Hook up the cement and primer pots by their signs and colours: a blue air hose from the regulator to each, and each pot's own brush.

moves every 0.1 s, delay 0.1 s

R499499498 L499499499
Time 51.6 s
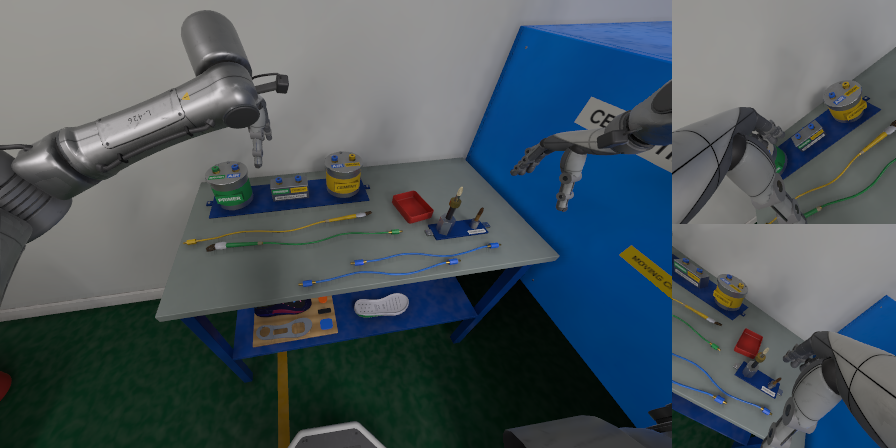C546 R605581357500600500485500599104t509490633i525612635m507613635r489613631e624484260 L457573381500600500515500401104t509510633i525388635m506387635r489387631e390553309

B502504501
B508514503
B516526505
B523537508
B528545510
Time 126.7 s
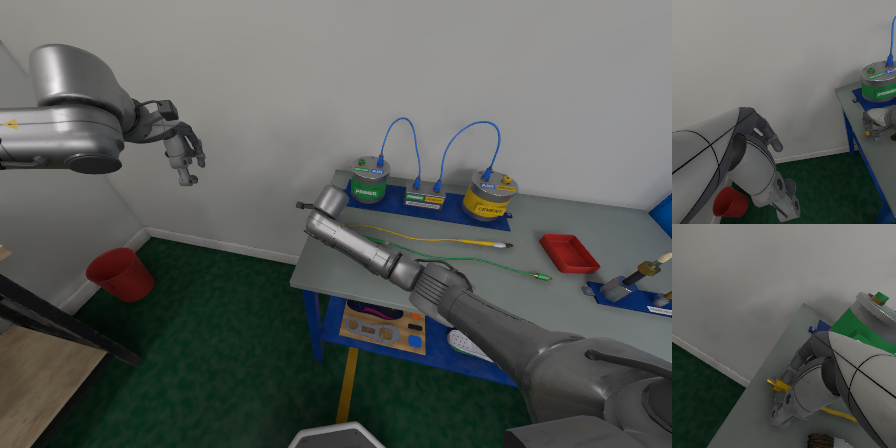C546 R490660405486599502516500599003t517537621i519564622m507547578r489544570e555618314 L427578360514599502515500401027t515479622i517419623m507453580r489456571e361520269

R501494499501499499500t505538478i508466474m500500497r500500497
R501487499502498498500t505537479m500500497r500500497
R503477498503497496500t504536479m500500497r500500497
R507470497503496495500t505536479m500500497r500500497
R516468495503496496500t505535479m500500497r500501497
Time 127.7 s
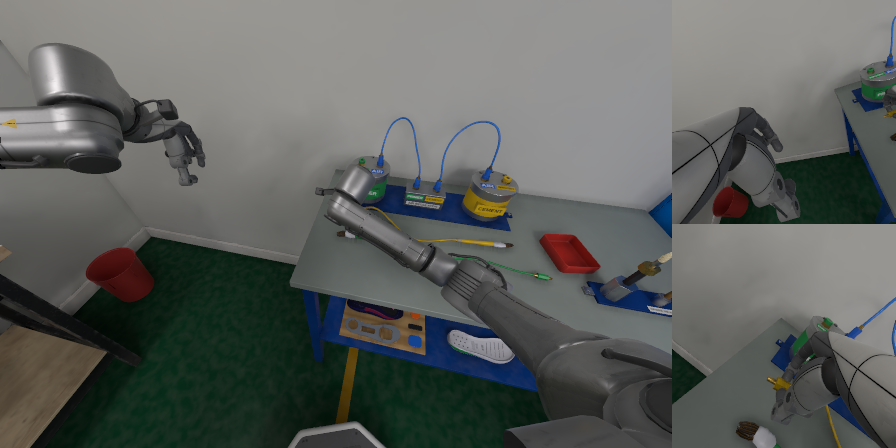C546 R509637401494599508508492599002t518539621i519565622m507548568r489545561e572616315 L427578360514599502515500401027t515479622i517419623m507453580r489456571e361520269

R549478491504495493500t504535479e542493493
R549479492506492490500t504535479
R550480493508490488500t504535479
R550481493509489486500t504535479
R550482494509488485500t504535479
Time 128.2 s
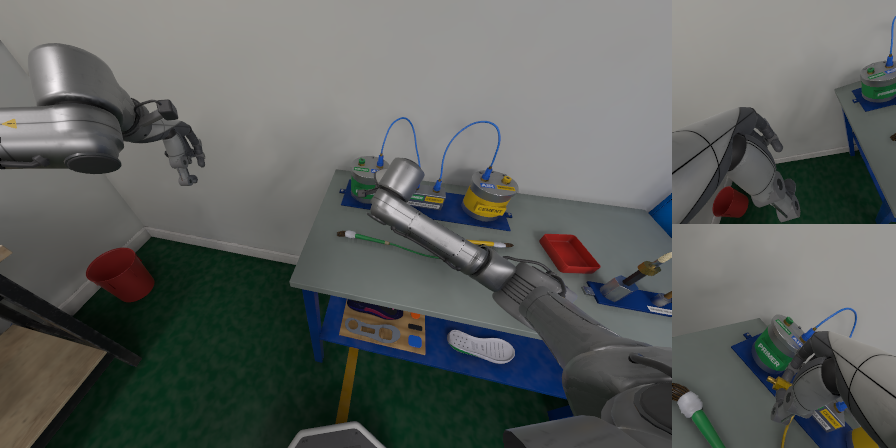C546 R536626398509598520492480598002t518539621i519565622m507549568r489547560e596612310 L427578360514599502515500401027t515479622i517419623m507453580r489456571e361520269

R550483496509488485500t504535479e548479482
R550485498509488485500t504535479e547476479
R551486500510487485500t504535479e545476475
R551487501510487485500t504535479e542476472
R552488501510488485500t504535479e539475471
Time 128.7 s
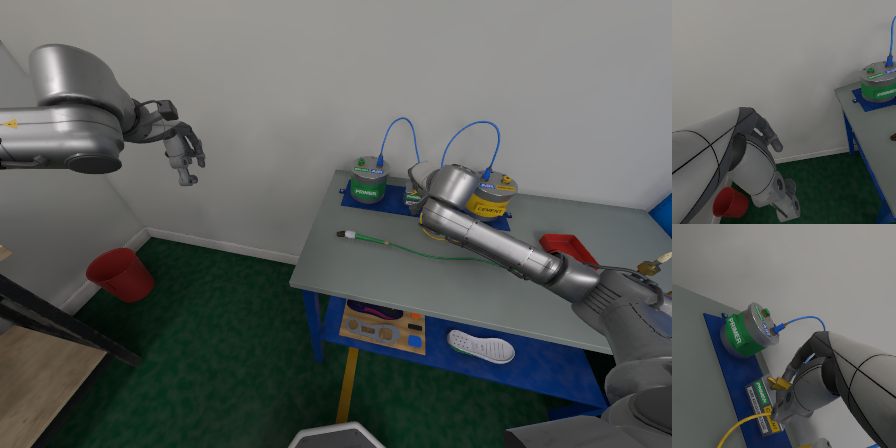C546 R564617398528586542462469587002t518539621i519565622m507549568r489547560e622601299 L427578361514599502515500401027t515479622i517419623m507453580r489456571e361520269

R552489502510488485500t504535479
R552491504510487485500t504535479
R552492506511487485500t504535479
R552493507511487485500t504535479
R552494508510487485500t504535479
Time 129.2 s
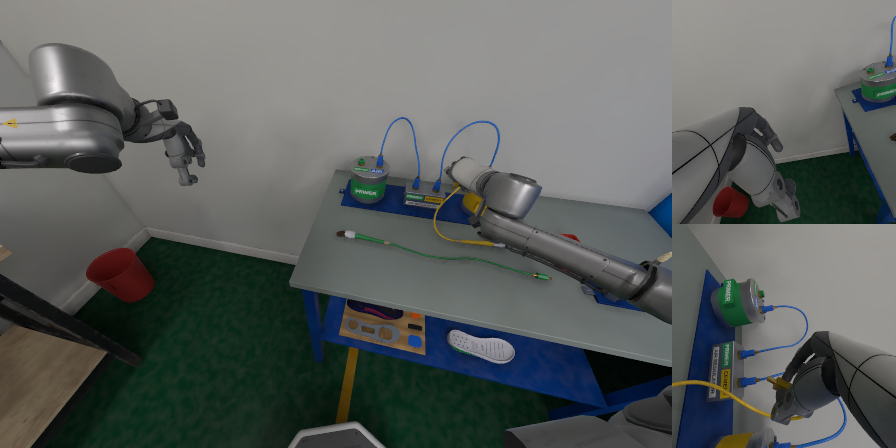C546 R593611403537566566434469568002t518539621i519565622m507549568r489547560e640587283 L427578361514599502515500401027t515479622i517419623m507453580r489456571e361520269

R552495510510487485500t504535479
R552496512511488485500t504535479
R551498512511488485500t504535479
R551499513511487485500t504535479
R550499514511487485500t504535479
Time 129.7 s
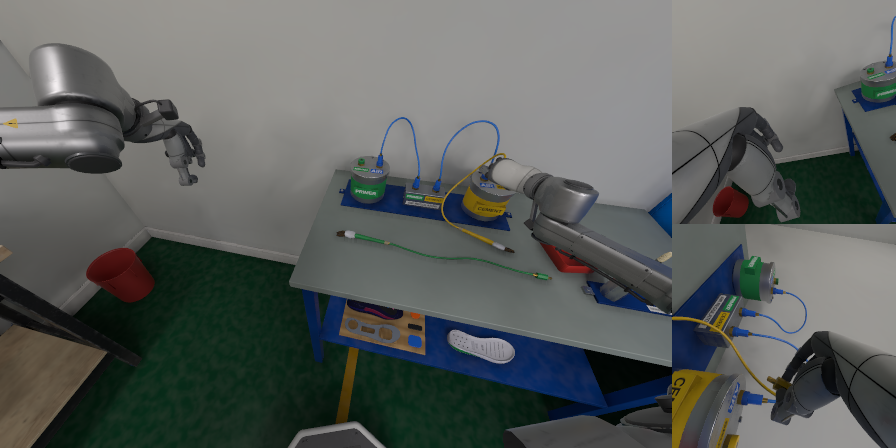C546 R621608410534540585413480544002t518539621i519565622m507549568r489547560e645586273 L427578361514599502515500401027t515479622i517419623m507453580r489456571e361520269

R543502517510488486500t504535479
R534504519509490487500t504535479
R523506521507492490500t504535479
R513507520505494492500t504535479
R506505516504496494500t504535479
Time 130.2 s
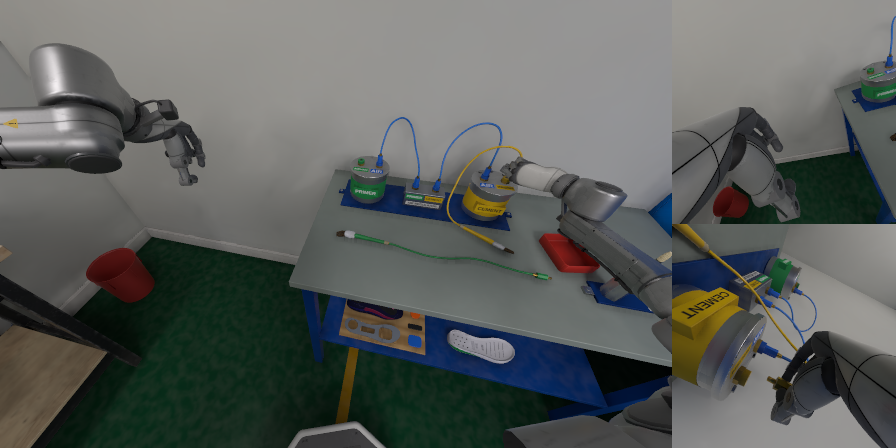C546 R640610422522518596403496523002t518539621i519565622m507549568r489547560e638592282 L427578361514599502515500401027t515479622i517419623m507453580r489456571e360520269

R502503510503498496500t504535479
Rt504535479
Rt504535479
Rt504535479
R499498499t504535479
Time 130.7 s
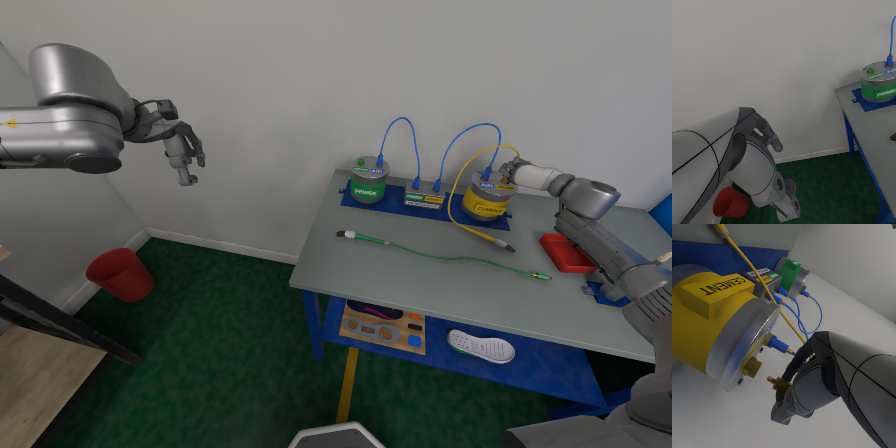C546 R641612426520514597402500520002t518539621i519565622m507549568r489547560e633594290 L427578361514599502515500401027t515479622i517419623m507453580r489456571e360520269

Rt504535479
Rt504535478
Rt504535478
Rt504535479
Rt504535479
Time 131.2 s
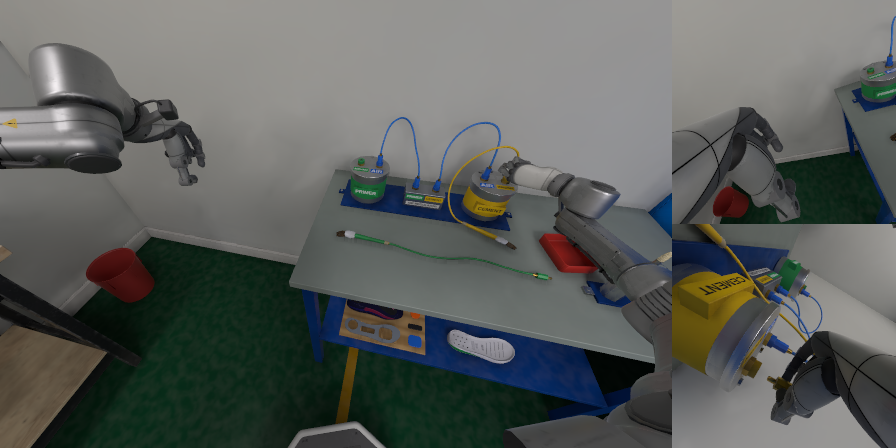C546 R641612426520514597402500521002t518540621i519566622m507549568r489547560e633594290 L427578361514599502515500401027t515479622i517419623m507453580r489456571e360520269

Rt504535479
Rt504535479
Rt504535479
R499501498t504535479
R499505497501499501500t504535479
